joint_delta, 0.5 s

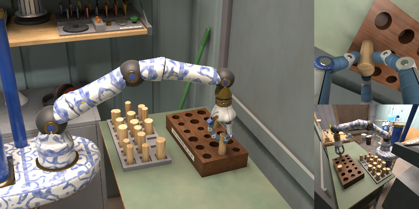R joints 12 55 -12 47 10 76 -109, 668 -178 140, 5 -2 -100, 2 100 -2, 22, tips 0 -20 146, 16 9 146, -17 9 146. Torso joints 590. Base. Camera -35 -1300 989, 32 82 -48, 93 -36 0

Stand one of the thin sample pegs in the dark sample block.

R487516477537524450488485t500510495i487493493m512493494 B500500500
